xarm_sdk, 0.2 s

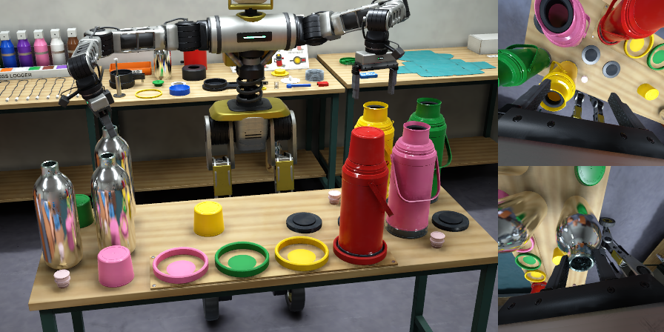R 404 -480 314, -9 28 -96, -95 -30 0, 44. L 490 289 410, 0 0 -100, 20 -98 0, 107. Base. Camera 2176 -327 973, -90 13 -41, 15 99 -1
right.set_servo_cartesian([403.7, -480.3, 313.8, 179.7, 17.1, -72.7])
right.set_gripper_position(338)
left.set_servo_cartesian([490.2, 288.9, 410.4, 179.9, -0.1, 11.7])
left.set_gripper_position(826)
base.move(0.0, 0.0, 0.0)

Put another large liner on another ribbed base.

right.set_servo_cartesian([409.9, -445.8, 350.8, 180.0, 17.1, -72.6])
right.set_gripper_position(260)
left.set_servo_cartesian([489.8, 289.9, 410.5, 179.9, -0.1, 11.7])
base.move(0.2, -0.1, 0.0)
